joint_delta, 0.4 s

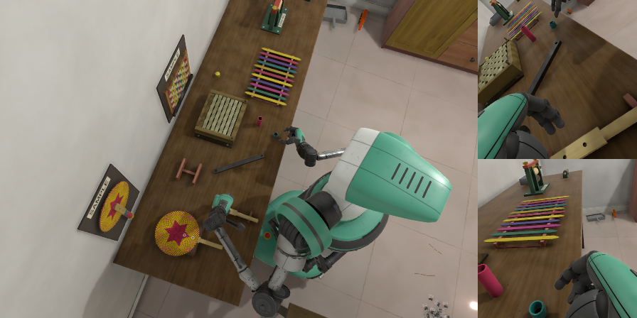R joints 12 40 -59 127 -30 -89 144, 406 -117 49, 64 32 -70, 45 -89 0, 30, tips 15 16 125, 15 78 125, 6 43 74, -10 40 66, -21 39 60. L joints -36 37 33 131 77 -78 -53, 279 317 66, -1 1 -100, -56 83 1, 45, tips 15 -17 124, 24 -76 125, 6 -77 125, -10 -41 66, -21 -39 59. Torso joints 291. Base. Camera 77 490 1413, 25 -25 -94, -60 -80 5

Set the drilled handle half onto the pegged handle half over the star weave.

R500500500500500501500501t500500500i500499500m500500500r500500500l500500500 L499494494489500510485499t500500500i500500500m500500500l501500500 B500500500
